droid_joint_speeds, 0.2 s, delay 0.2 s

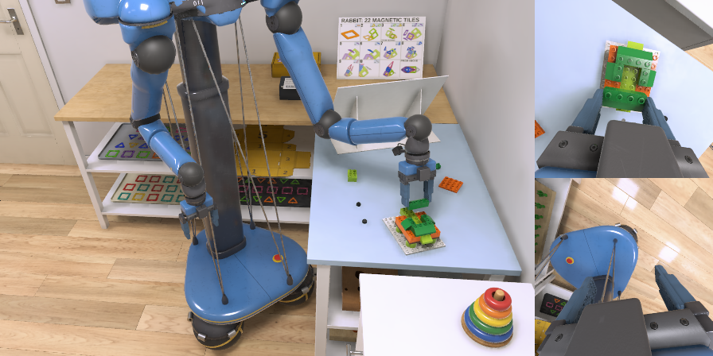R joints -2 -42 128 0 -86 2, 180 -212 734, 0 0 -100, 0 -100 0, 94. L joints 14 24 91 8 -102 -32, 603 315 874, 24 -9 -97, -34 -94 0, 62. Torso joints 646. Base. Camera 1236 -593 1756, -68 42 -60, 56 83 -5

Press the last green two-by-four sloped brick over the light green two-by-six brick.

[0.01, 0.00, 0.00, 0.00, 0.00, -0.01, 0.00, -0.02, 0.01, -0.03, -0.02, 0.01, 0.01, 0.44, 0.000, 0.000, 0.000, 0.00]
